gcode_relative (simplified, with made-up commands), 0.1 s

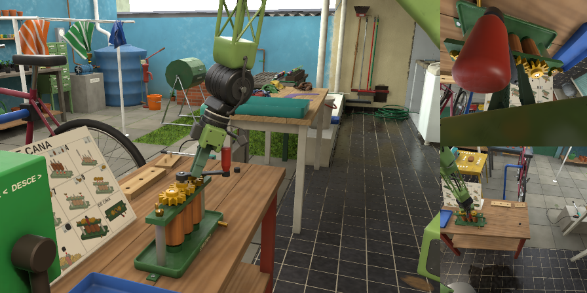R 708 188 180, 21 29 -93, -81 59 0, 15. Base. Camera 59 793 524, 65 -70 -29, -73 -68 0

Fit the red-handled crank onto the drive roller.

G91 G1 X-0.3 Y0.1 Z-0.7 A0.0 B0.0 C0.0 S0.2
